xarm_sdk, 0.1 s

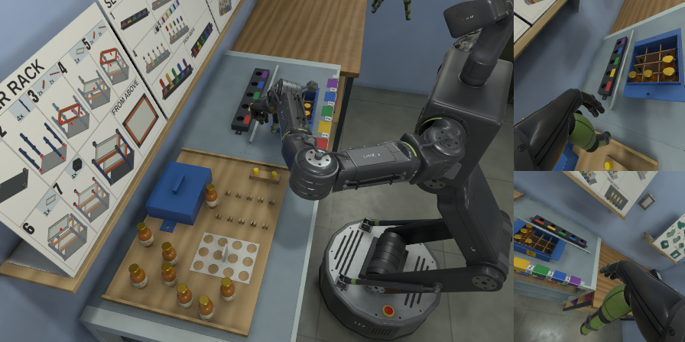R 314 -373 1167, 0 0 -100, 100 0 0, 96, tips 15 -12 123, 21 106 124, 4 106 125, -13 107 122, -28 104 102. L 512 148 978, 0 1 -100, -86 51 0, 37, tips 15 -20 124, 23 -72 126, 6 -73 125, -10 -40 66, -22 -39 60. Base. Camera 112 956 1778, 32 -58 -75, -88 -48 0
right.set_servo_cartesian([314.0, -373.1, 1167.3, -179.9, -0.1, 90.0])
right.set_gripper_position(850)
right.move_thumb(14.9, -12.0, 123.1)
right.move_index(21.1, 105.6, 124.2)
right.move_middle(4.0, 106.3, 125.3)
right.move_ring(-12.5, 106.7, 121.6)
right.move_little(-28.1, 104.3, 102.2)
left.set_servo_cartesian([512.4, 148.1, 977.8, 179.9, 0.4, -120.4])
left.set_gripper_position(329)
left.move_thumb(15.4, -20.4, 124.1)
left.move_index(23.4, -72.3, 125.7)
left.move_middle(5.8, -72.7, 125.2)
left.move_ring(-9.8, -40.3, 66.2)
left.move_little(-21.7, -39.0, 60.0)
base.move(0.0, 0.0, 0.0)

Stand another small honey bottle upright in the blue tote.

right.set_servo_cartesian([313.9, -373.0, 1167.2, -179.9, -0.1, 90.0])
left.set_servo_cartesian([523.2, 204.3, 977.9, 179.8, 0.5, -120.4])
left.set_gripper_position(331)
left.move_thumb(15.4, -20.6, 124.1)
left.move_index(23.4, -72.2, 125.7)
left.move_middle(5.8, -72.8, 125.1)
left.move_little(-21.6, -39.1, 60.1)
